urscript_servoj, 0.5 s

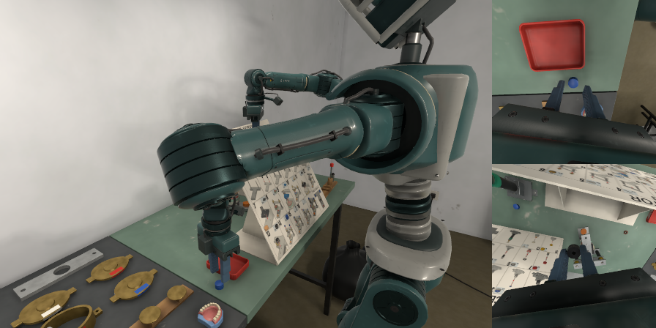R joints 97 27 -88 87 -84 97 -144, 494 -106 282, -2 -2 -100, -42 91 -1, 23. L joints 87 70 -123 119 -109 61 -50, 332 314 45, -1 0 -100, -97 26 1, 35. Torso joints 489. Base. Camera -37 729 510, 54 -78 -32, -82 -57 -1
servoj([1.6955, 0.4704, -1.5393, 1.5200, -1.4602, 1.6892, -2.5137]) # right
rq_move(201) # right
servoj([1.5257, 1.2154, -2.1442, 2.0799, -1.9058, 1.0612, -0.8762]) # left
rq_move(173) # left
set_torso([0.489])
set_base([0.000, 0.000, 0.0000])

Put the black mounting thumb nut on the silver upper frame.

servoj([1.5537, 0.1773, -1.6064, 1.0934, -1.5714, 1.5458, -2.6931]) # right
rq_move(255) # right
servoj([1.5261, 1.2156, -2.1440, 2.0812, -1.9059, 1.0616, -0.8752]) # left
